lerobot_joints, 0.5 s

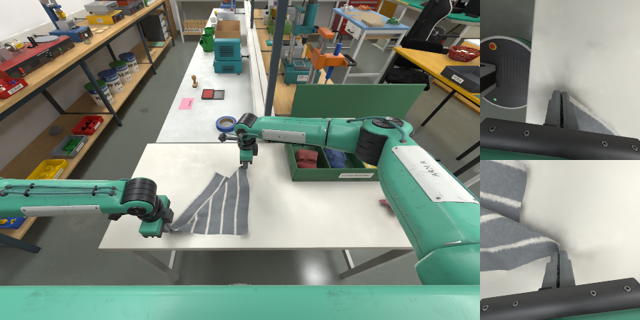R joints 80 16 -99 79 -98 76 -25, 631 -23 31, 1 0 -100, 100 -1 1, 1. L joints 76 60 -108 135 62 -74 -10, 364 244 29, 1 0 -100, 100 0 1, 2. Torso joints 695. Base. Head 0 49. Camera 134 1 633, 66 0 -75, 0 -100 0
{"right_j1.pos": 79.7, "right_j2.pos": 15.8, "right_j3.pos": -99.3, "right_j4.pos": 78.7, "right_j5.pos": -98.0, "right_j6.pos": 75.8, "right_j7.pos": -24.8, "right_grip.pos": 1, "left_j1.pos": 76.4, "left_j2.pos": 60.4, "left_j3.pos": -108.5, "left_j4.pos": 135.0, "left_j5.pos": 62.5, "left_j6.pos": -73.9, "left_j7.pos": -10.3, "left_grip.pos": 2, "t1.pos": 695.2, "forward.pos": 0.0, "left.pos": 0.0, "turn_left.pos": 0.0, "pan.pos": -0.1, "tilt.pos": 48.6}

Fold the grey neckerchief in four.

{"right_j1.pos": 79.8, "right_j2.pos": 15.7, "right_j3.pos": -99.3, "right_j4.pos": 78.3, "right_j5.pos": -97.8, "right_j6.pos": 76.0, "right_j7.pos": -25.7, "right_grip.pos": 26, "left_j1.pos": 76.4, "left_j2.pos": 60.4, "left_j3.pos": -108.5, "left_j4.pos": 135.0, "left_j5.pos": 62.5, "left_j6.pos": -73.9, "left_j7.pos": -10.3, "left_grip.pos": 0, "t1.pos": 695.1, "forward.pos": 0.0, "left.pos": -0.1, "turn_left.pos": 0.0, "pan.pos": -0.1, "tilt.pos": 48.6}
